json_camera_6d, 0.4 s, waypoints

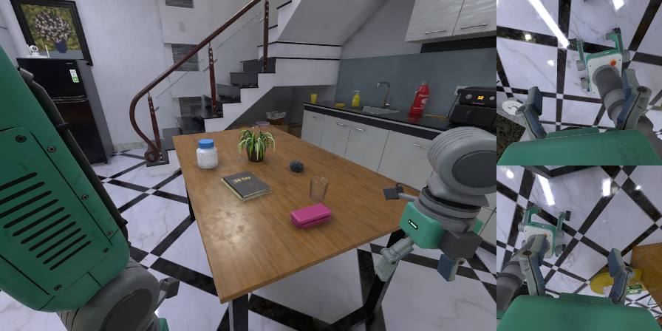R 288 189 355, 0 91 41, 100 0 0, 95. L -142 330 296, 0 91 41, 100 0 0, 116. Base. Head 0 24. Camera 1256, 0 -91 -41
{"right": {"position": [0.288, 0.189, 0.355], "rotation": [0.002, -0.410, 0.912, 1.000, -0.002, -0.003], "gripper": 0.095}, "left": {"position": [-0.142, 0.330, 0.296], "rotation": [-0.001, -0.409, 0.912, 1.000, -0.001, 0.001], "gripper": 0.116}, "base": [0.000, 0.000, 0.000], "head": [-0.001, 0.421]}

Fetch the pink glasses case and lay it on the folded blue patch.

{"right": {"position": [0.288, 0.189, 0.354], "rotation": [0.002, -0.411, 0.912, 1.000, -0.002, -0.003], "gripper": 0.095}, "left": {"position": [-0.142, 0.330, 0.296], "rotation": [-0.001, -0.411, 0.912, 1.000, -0.001, 0.001], "gripper": 0.116}, "base": [0.068, 0.000, -0.024], "head": [-0.001, 0.421]}
